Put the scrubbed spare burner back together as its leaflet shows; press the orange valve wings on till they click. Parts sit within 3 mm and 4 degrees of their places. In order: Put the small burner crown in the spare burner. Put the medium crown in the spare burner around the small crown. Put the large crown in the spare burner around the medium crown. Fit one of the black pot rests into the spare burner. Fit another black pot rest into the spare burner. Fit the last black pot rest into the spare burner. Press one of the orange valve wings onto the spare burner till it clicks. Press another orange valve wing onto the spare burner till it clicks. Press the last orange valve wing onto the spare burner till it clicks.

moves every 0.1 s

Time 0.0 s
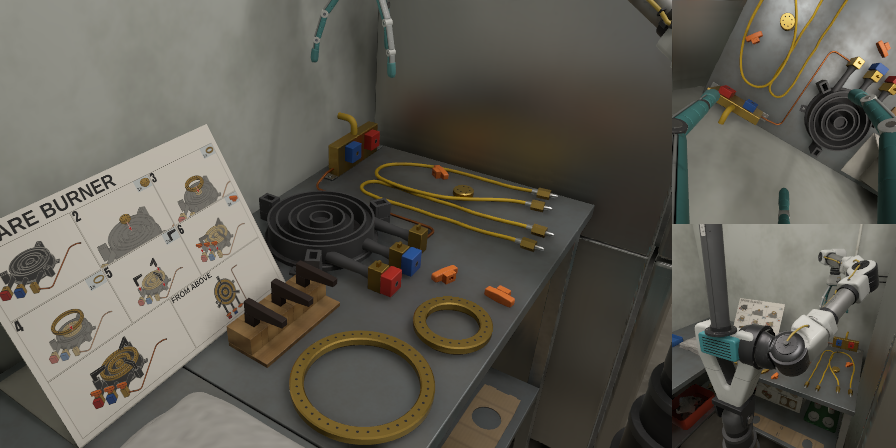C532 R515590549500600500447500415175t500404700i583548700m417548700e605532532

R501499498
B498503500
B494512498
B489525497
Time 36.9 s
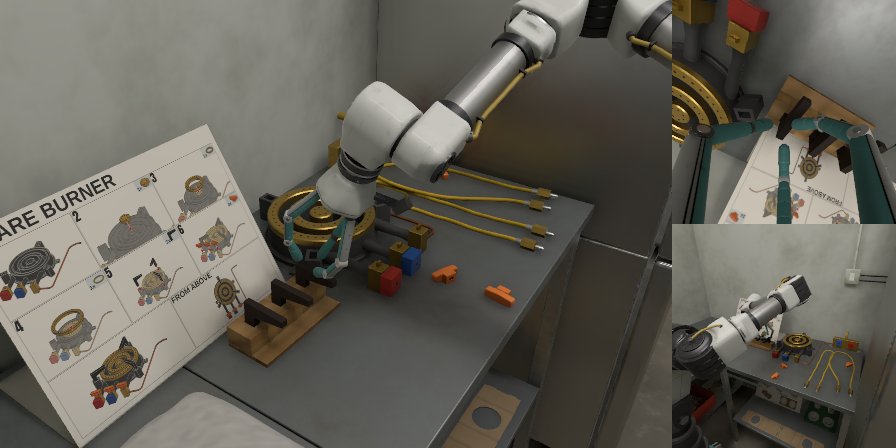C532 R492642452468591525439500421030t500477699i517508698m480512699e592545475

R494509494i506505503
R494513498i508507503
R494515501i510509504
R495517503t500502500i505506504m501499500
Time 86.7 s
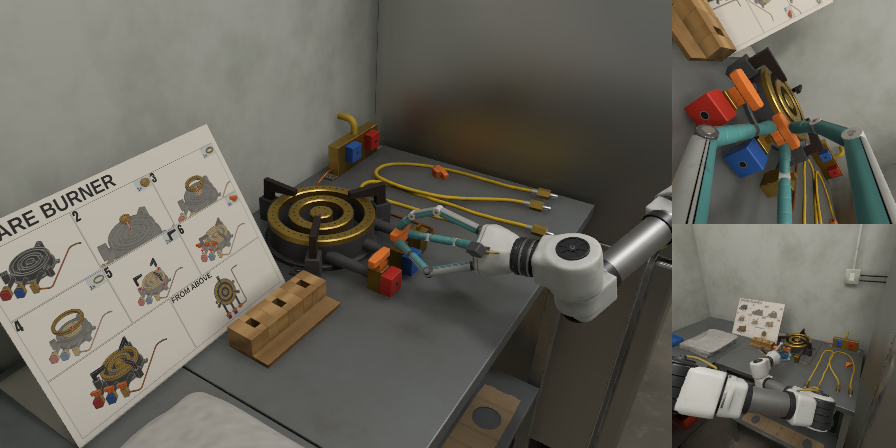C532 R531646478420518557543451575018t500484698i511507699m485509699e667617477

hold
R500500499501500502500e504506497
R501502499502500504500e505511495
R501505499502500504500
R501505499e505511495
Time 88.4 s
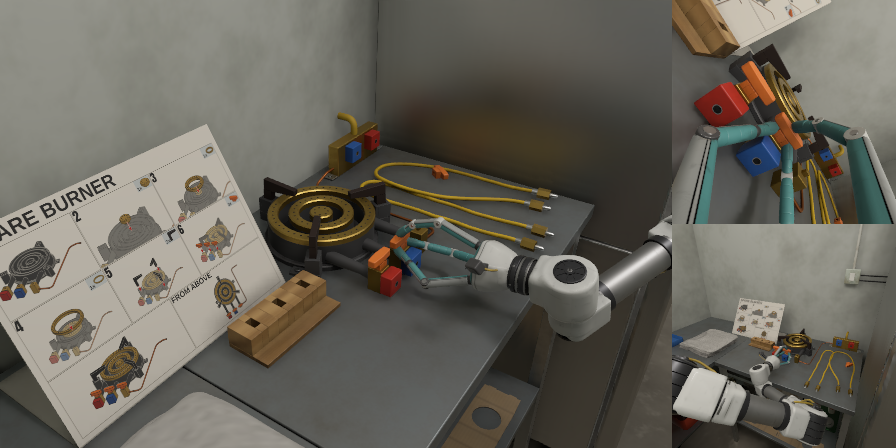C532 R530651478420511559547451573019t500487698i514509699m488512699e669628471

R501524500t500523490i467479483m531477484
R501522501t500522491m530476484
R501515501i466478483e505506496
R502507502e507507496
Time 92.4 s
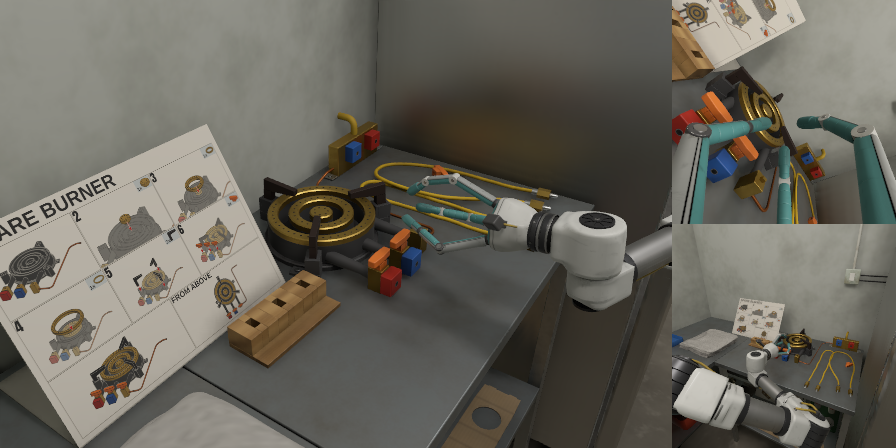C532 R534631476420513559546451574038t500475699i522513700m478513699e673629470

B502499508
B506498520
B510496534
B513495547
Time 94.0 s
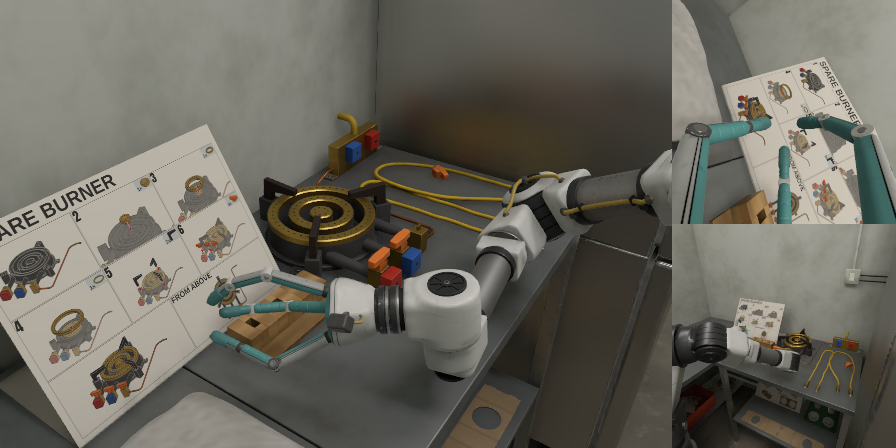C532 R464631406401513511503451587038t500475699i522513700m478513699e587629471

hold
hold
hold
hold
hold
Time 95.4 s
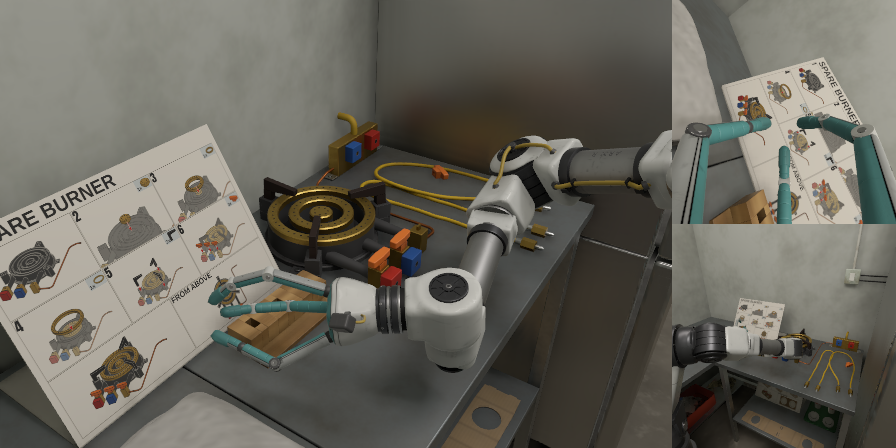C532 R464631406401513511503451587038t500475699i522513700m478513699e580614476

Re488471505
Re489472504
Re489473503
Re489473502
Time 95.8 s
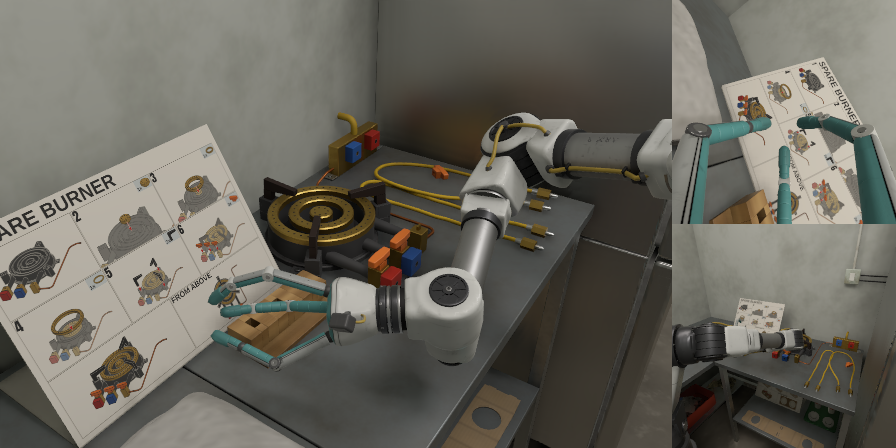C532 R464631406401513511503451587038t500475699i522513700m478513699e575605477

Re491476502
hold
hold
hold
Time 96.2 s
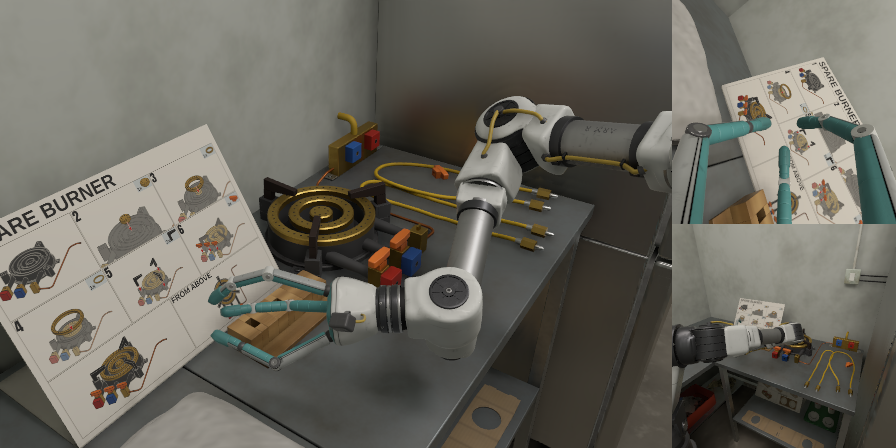C532 R464631407401513511503451587038t500475699i522513700m478513699e573599477

hold
R508493511503500497500
R516488524506499493500e530487522
R526485542509498489500e550475534
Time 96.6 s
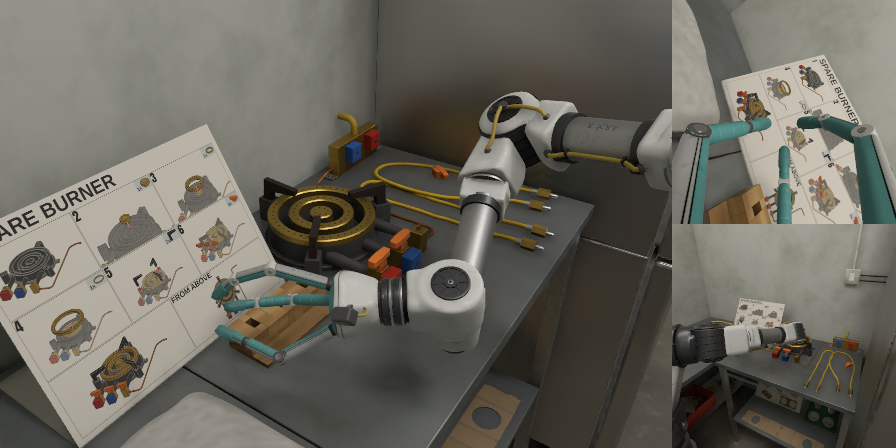C532 R466630410402516511501449586038t500475699i522513700m478513699e576597480

R533486553512496486500
R537488561513495485500
R539490564514495484500
R540491566514494483500
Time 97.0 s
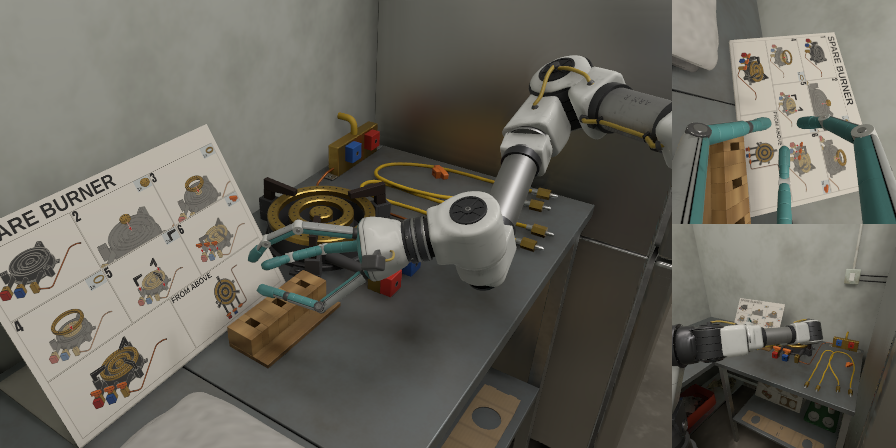C532 R478627429405531510487438577038t500475699i522513700m478513699e599586492

R540492566514493483500
R540494566513492483500e587466509
R539494566513492484500
R539495566512491484500
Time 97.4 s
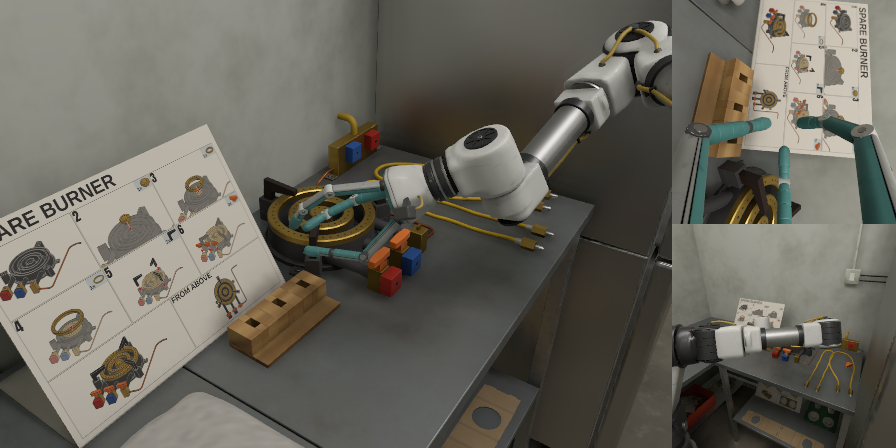C532 R491627452413548508468431565038t500475699i522513700m478513699e628574496

R539495566512491483500
R539496566512490483500
R538497565512490484500
R536497563511490485500
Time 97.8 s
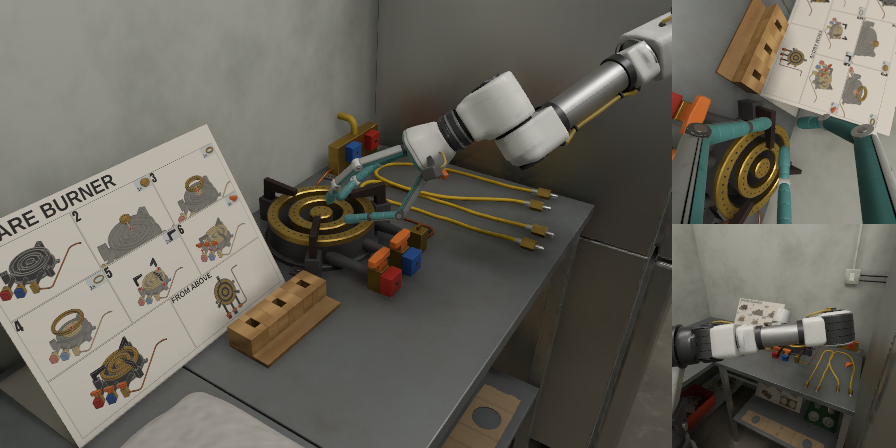C532 R505627474423563506448431551038t500475699i522513700m478513699e647558492

R535498559510490485500
R531497553509490486500e493423471
R527498547507491488500e478424468
R523498543506492490500e474440473
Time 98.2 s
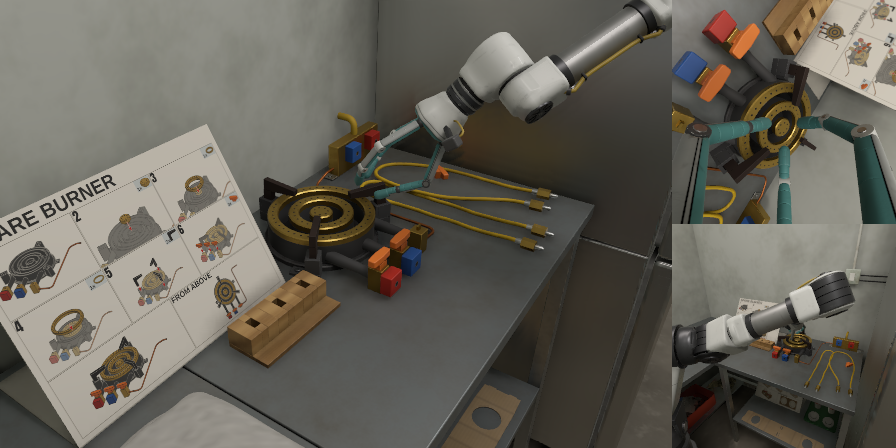C532 R517628493433574505432437537038t500475699i522513700m478513699e648533482

R521499540506493491500e483468485
R521499538506492491500e499500500
R526502542506491489500
R531503549506489487500
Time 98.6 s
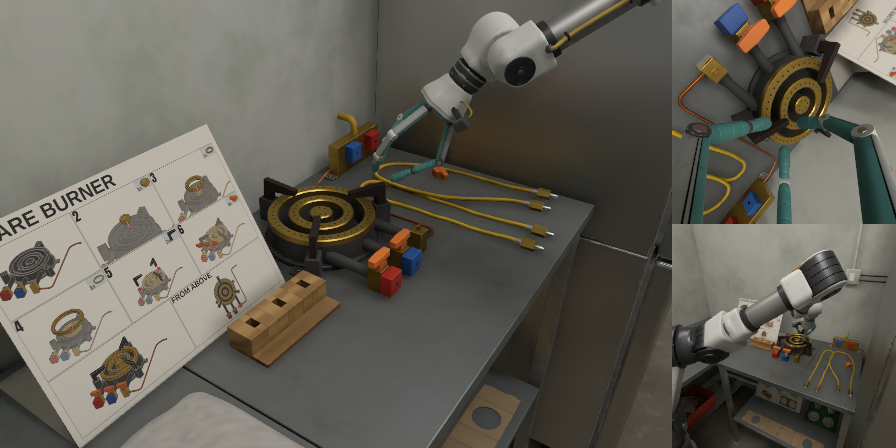C532 R523628506440580505424441528038t500475699i522513700m478513699e646526479

R534505556506487485500
R536506561506485484500
R537507564506484483500
R537508565505484483500
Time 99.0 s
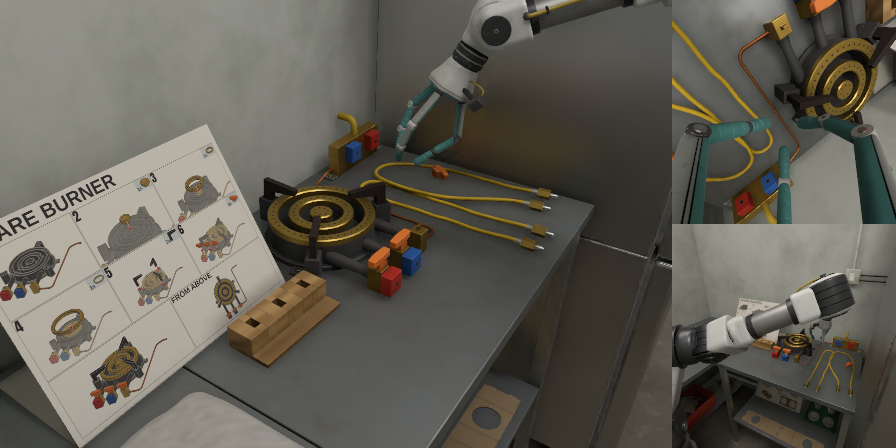C532 R537631528455589502411455509038t500475699i522513700m478513699e648538485

R537511565505484484500
R536514564504484484500
R536518563504484484500
R534523562504484484500
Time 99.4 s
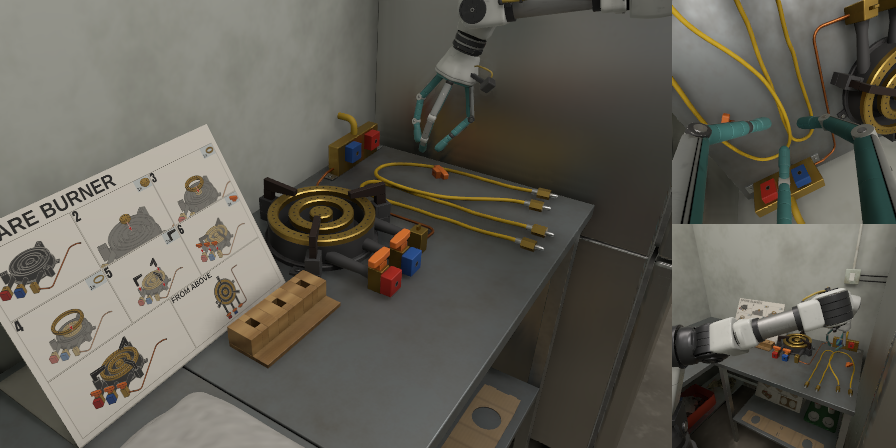C532 R549635548470595499405470493038t500475699i522513700m478513699e640548491

R530530556503484485500
R525537547502485486500
R517540531502488488500
R510538517501491491500
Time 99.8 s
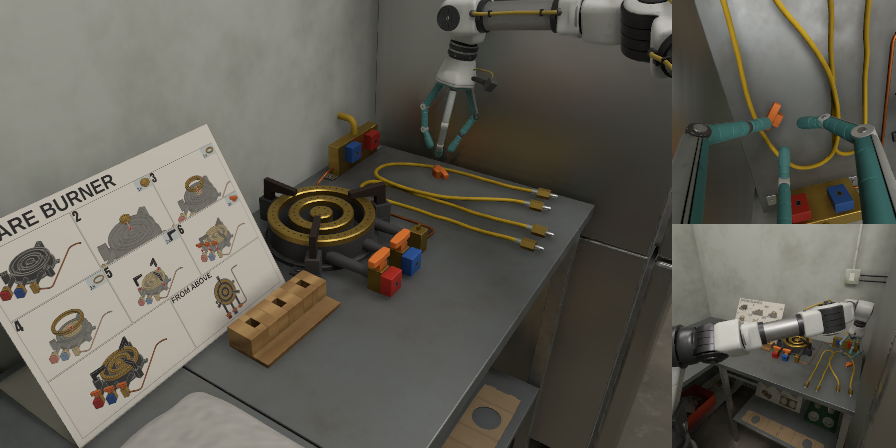C532 R560648567488599497405488473038t500475699i522513700m478513699e625562495

R505525506
hold
hold
hold
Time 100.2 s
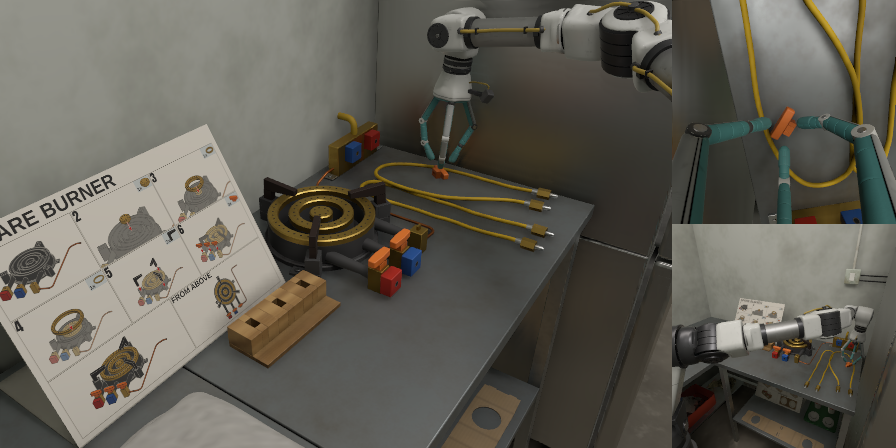C532 R561655569493600497405492469038t500475699i522513700m478513699e620567496

R501498498501500500500
hold
hold
R501502497501500500500
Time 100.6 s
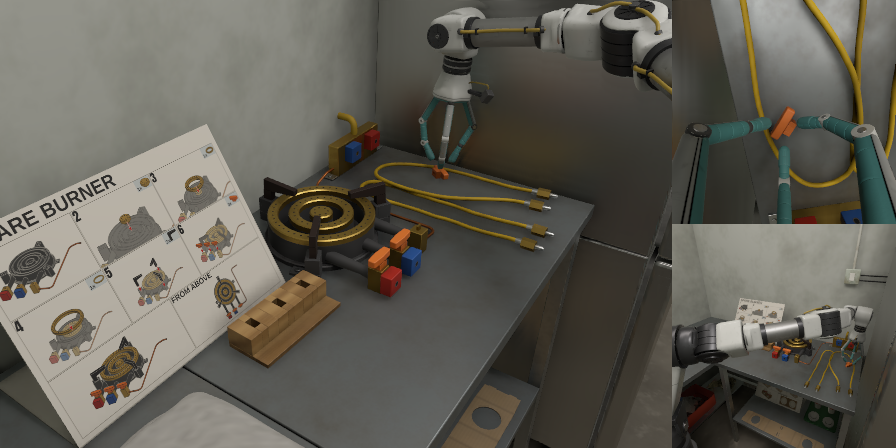C532 R561655569493600497405493469038t500475699i522513700m478513699e620567496

R501508497
R501512496501501500500
R500512497t500499501m499500501
R500509497t500504501i496497500m503498501
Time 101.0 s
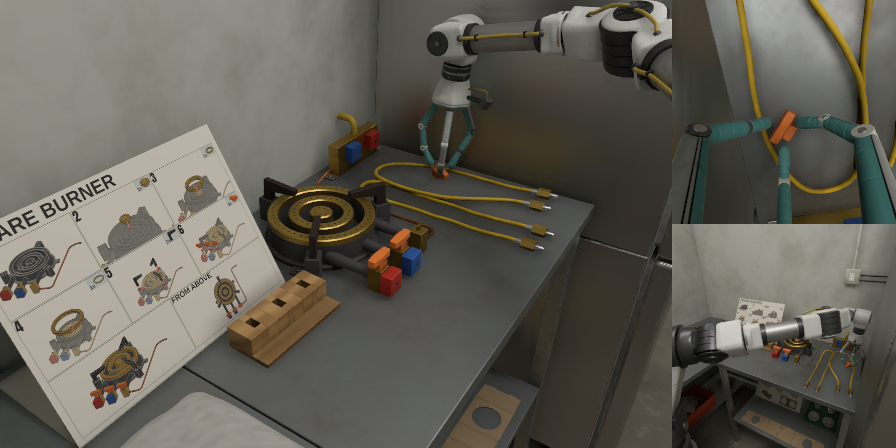C532 R561659569493600498405493469038t500474699i522513700m478513699e620567496

R500505498
R501502498t500506500i496497500m505497500
Rt500506500i496498500m505497500
Rt500506500i496498500m505497500
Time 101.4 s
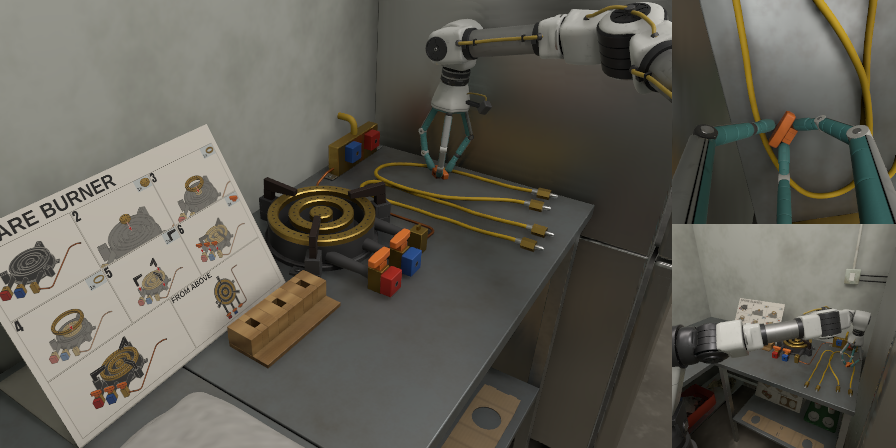C532 R561661569493600498405493469026t500481700i517510699m483510700e620567496

Rt500506500i496498500m505497500
Rt500506500i500501500m501500500
Rt500507497i491495497m509495496
Rt500516493i478487491m522487490
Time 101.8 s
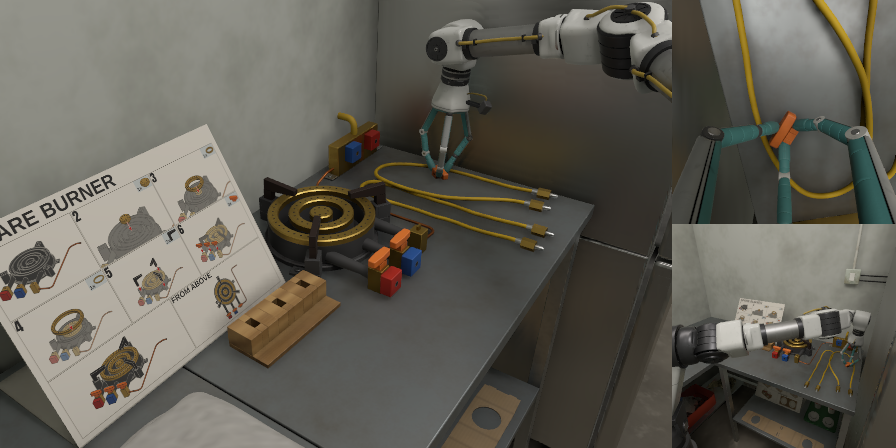C532 R561661569493600498405493469020t500486699i516509700m485509700e620567496

Rt500524489i466479483m534480483
Rt500526489i464480482m535480483
Rt500525490
R501495498501499500500t500524490m534480483
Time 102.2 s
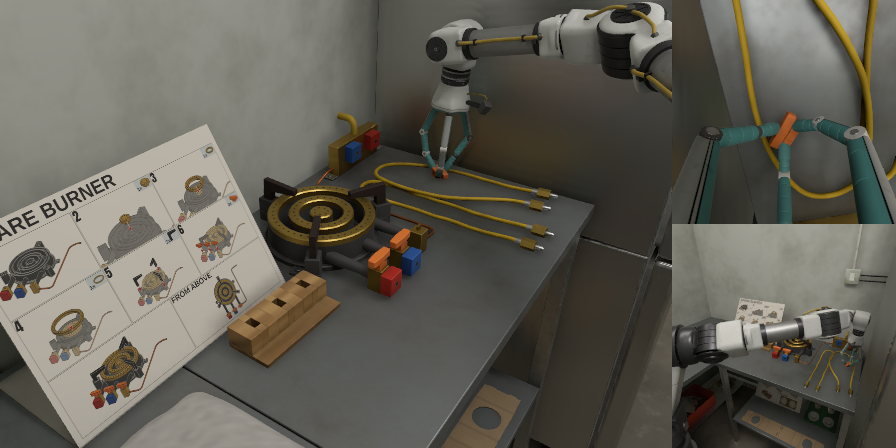C532 R561661569493600498405493469018t500488698i515509699m486509699e620567496

R501487494503495502500
R500478489505489506500
R499474478510481510500
R498475468514475513500
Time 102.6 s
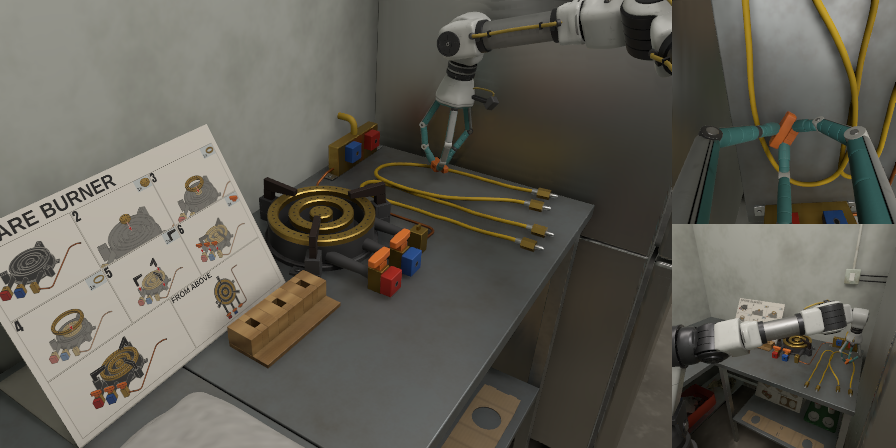C532 R560655566486599505411490455017t500488698i515509699m486509699e627559495

R497479458518470514500
R497481452520468515500
R496484450522467514500
R495486451523469513500
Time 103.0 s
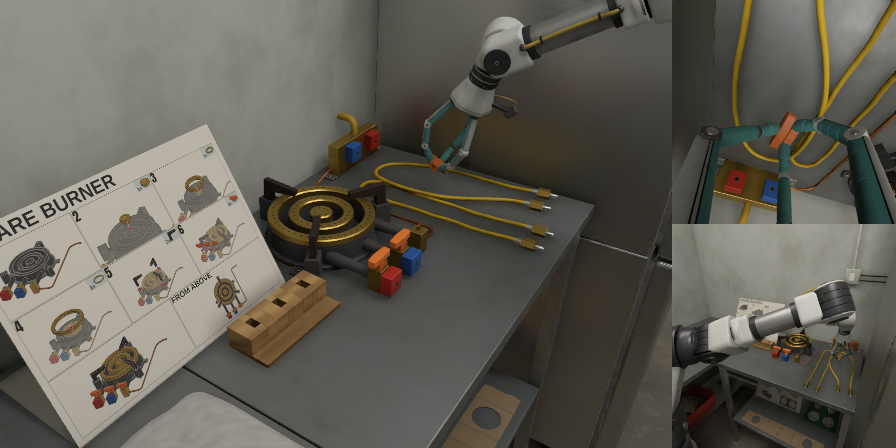C532 R557648552467592520435493424017t500488698i515509699m486509699e646542487

R495488456522473510500m535481483
R495490462519478508500
R495492467516481506500
R495494470515483506500
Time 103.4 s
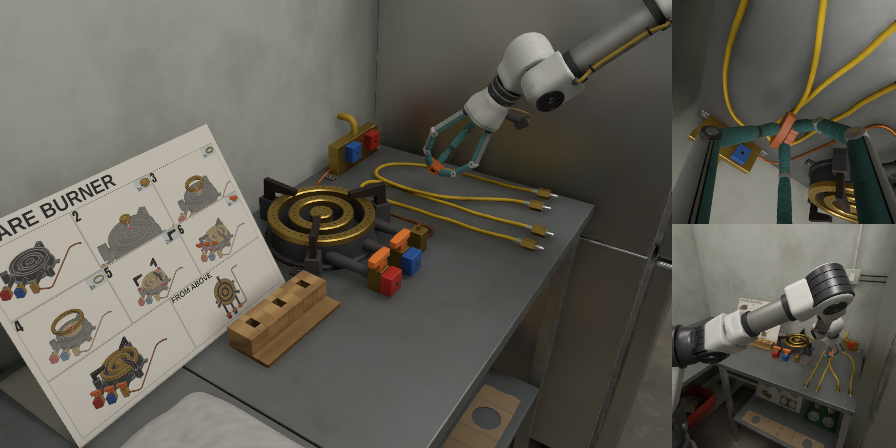C532 R554644541453583530456508410017t500488698i515509699m486509699e654532480

R495495469516483506500
R495494467520482506500
R495493464524481505500t500523491i464481482
R493492461527480505500
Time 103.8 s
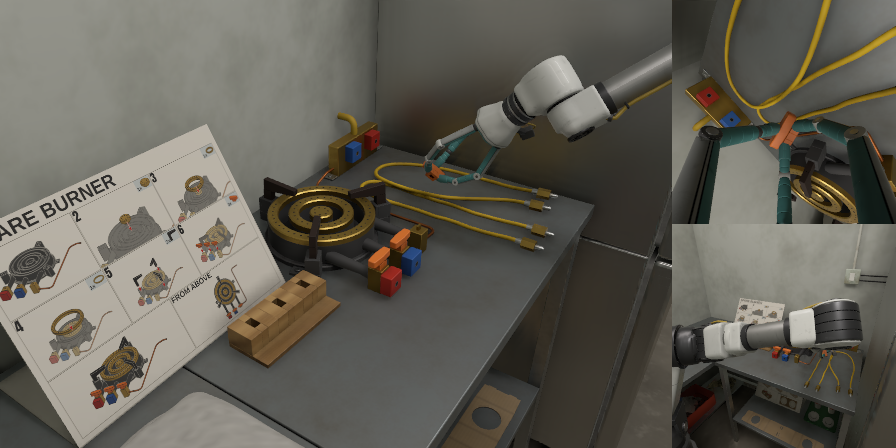C532 R552642531442572538475528407017t500488698i515509699m486509699e671547479

R492492458530480504500
R491493456533480504500
R491494454535481503500e526568491
R491495454536483503500e519560492
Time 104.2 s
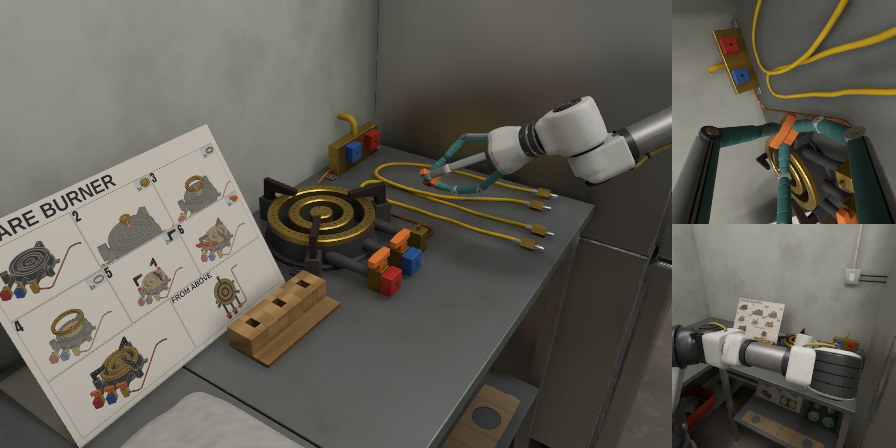C532 R548639517430554547493561421017t500488698i515509699m486509699e684568476

R490496453538484502500e504540499
R489499452539486501500e487517511
R488502451540488500500e465500525
R488506452540489500500t500522491i463482481m536481482e443494535
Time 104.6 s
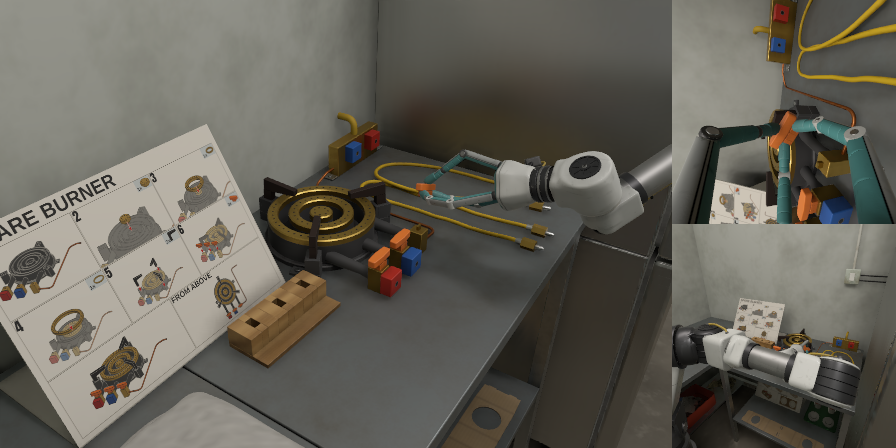C532 R544638503423530556503589455017t500488698i515509699m486509699e681577479

R491510460536492500500e433493538
R493514469529494501500i464482482m535482483e428498534
R496519480523496501500e429502528
R498522487518498500500e433505522
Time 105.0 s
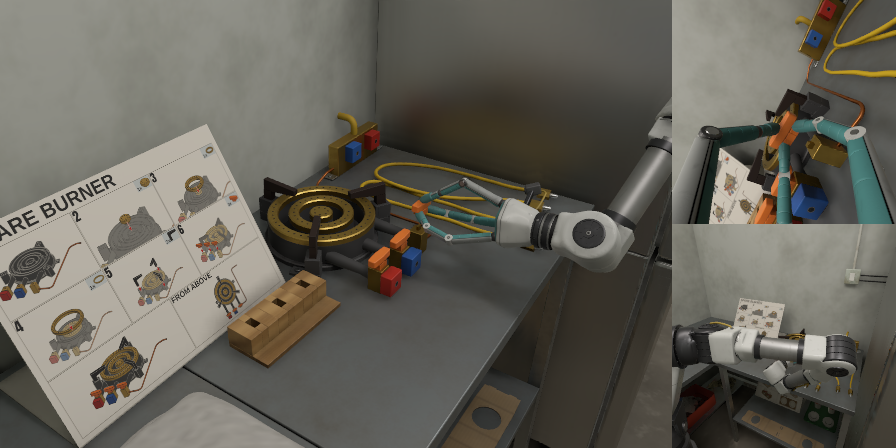C532 R542643493419511557505599488017t500488698i515509699m486509699e658576491

R499517493512499500500e453505514
Re475505506
hold
hold
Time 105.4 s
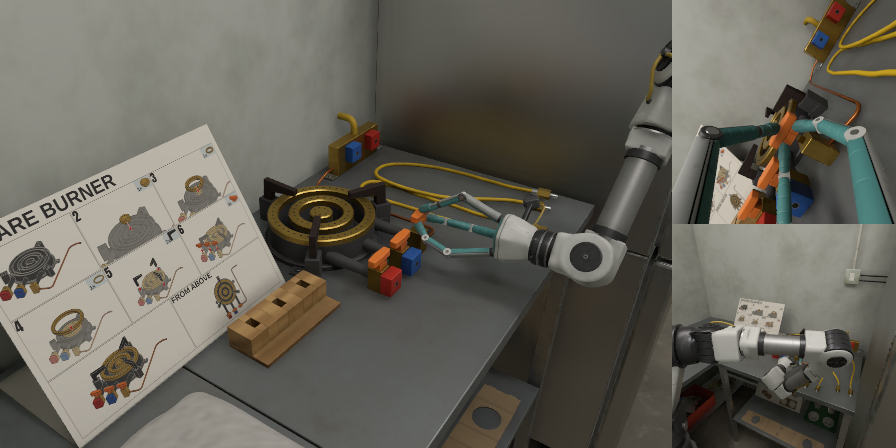C532 R541646492418506557505600495017t500488698i515509699m486509699e646578494

hold
R500500499500501499500e494498501
R500502499501502499500e488498503
R500504499e484499503
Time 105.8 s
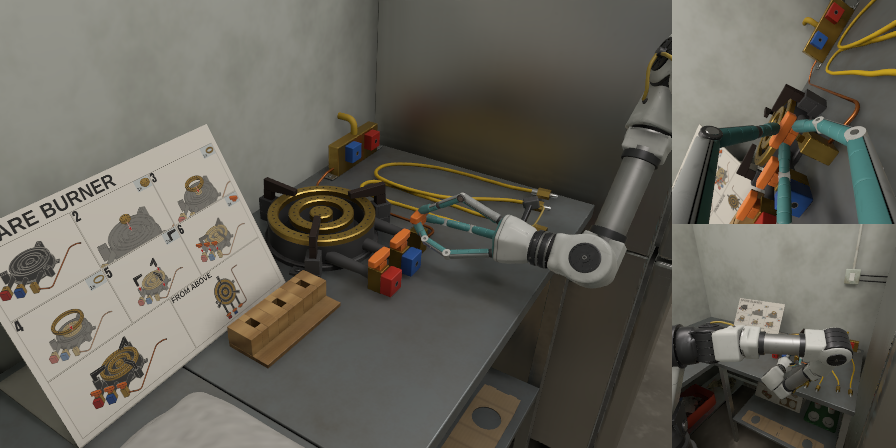C532 R541646492419507558505600496017t500488698i515509699m486509699e644577495

R500504500t500521492i463483482m536483483e486500502
R500505500e486497503
R501504499e486498502
hold
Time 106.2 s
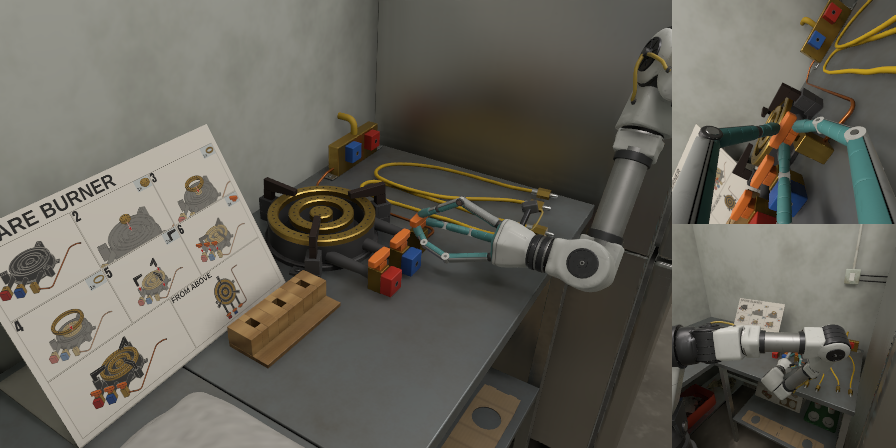C532 R541648492419507559506600496017t500488698i515509699m486509699e639577495

R501501499
hold
hold
hold
R500505499500499500500
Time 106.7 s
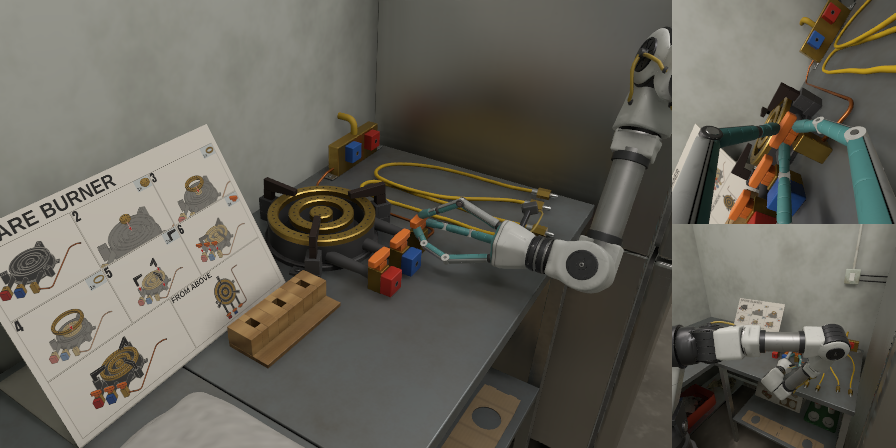C532 R541649492419507559505600496017t500488698i514509699m486509699e638577496

R501510499
R501514499m537484482e480503502
R501517499500499499500e476504501
R501521499i462485481m536487483e474506501
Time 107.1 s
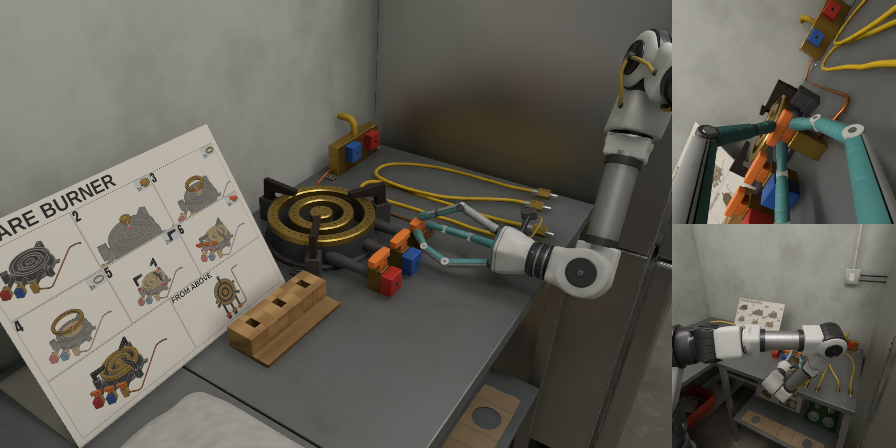C532 R541651492419505558504600497019t500482699i515503698m487503698e633578496

R501523500t500530488i466485484m533484484e476508501
hold
hold
R501508500
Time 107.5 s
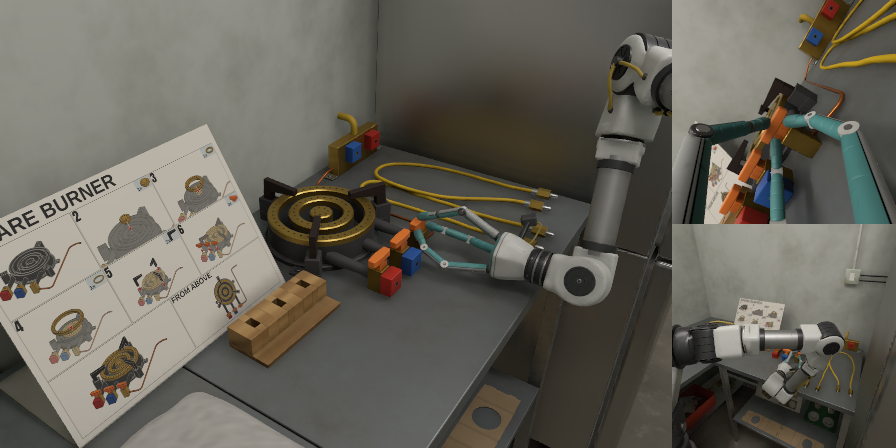C532 R541653492419503558502600498024t500475700i515496697m487496698e627579496

R501499500e508491499
R501492500e510486499
R500487499e511485499
R500488499e507487499
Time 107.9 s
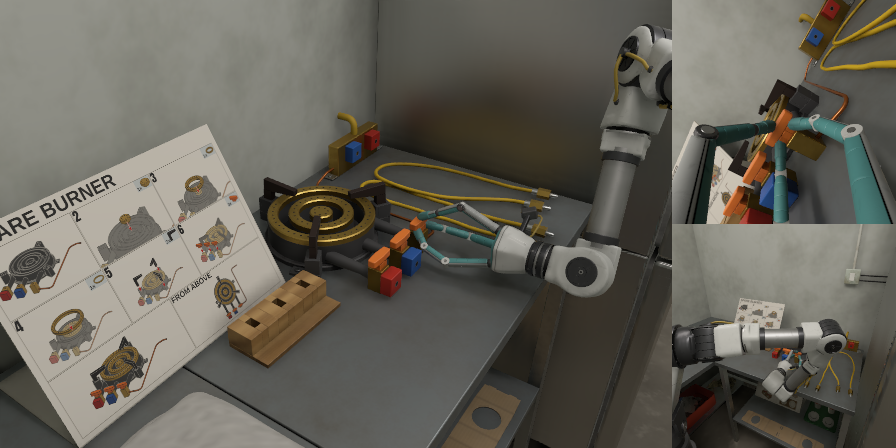C532 R541651492419507558505600496018t500484699i514505698m486504699e630576496

R500490499t500529490i468484484m533484484
hold
hold
hold
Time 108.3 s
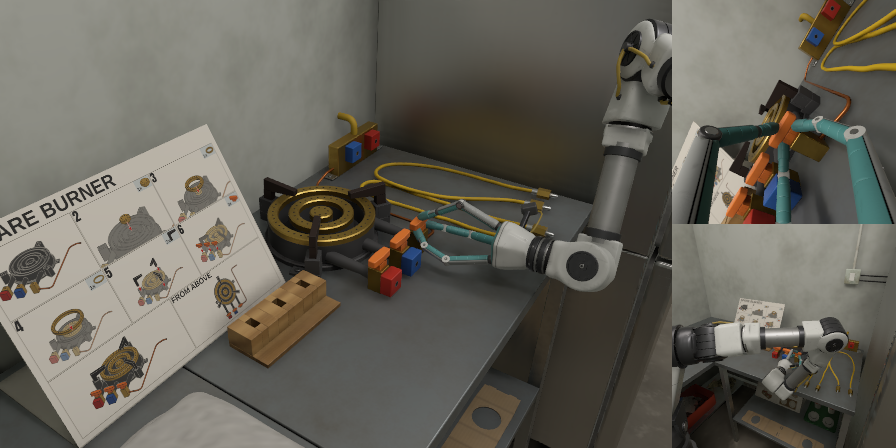C532 R541650492419508557507600496017t500488698i515508699m486508699e631574496

R500497499t500518494i475484489m525484488
R500499499t500506498i491494497m509494497
Rt500499500i500499500m500499500
Rt500498500i501500500m499500500
Rt500498500i501500500m499500500
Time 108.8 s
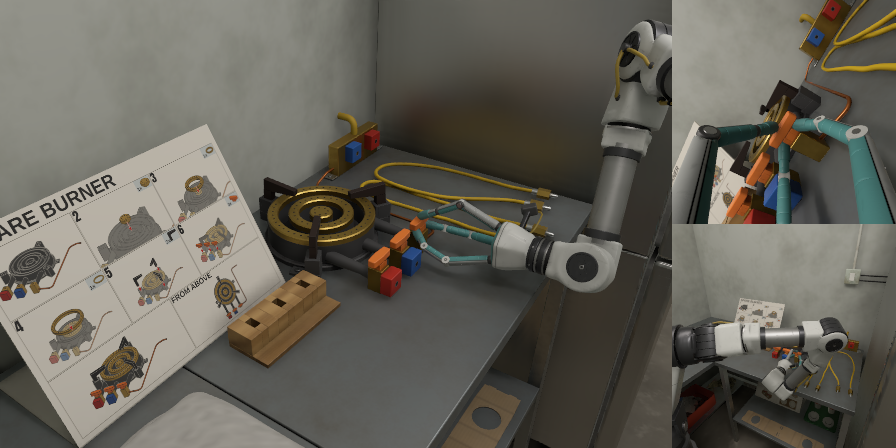C532 R541650492419507558506600496022t500485698i517510699m484509699e631574496

Rt500498500i501500500m498500500
Rt500494500i504502500m495502500
R501499499t500492501i507504500m493503500
Rt500493501i507504500m494503500
Rt500496501i502501500m498502500
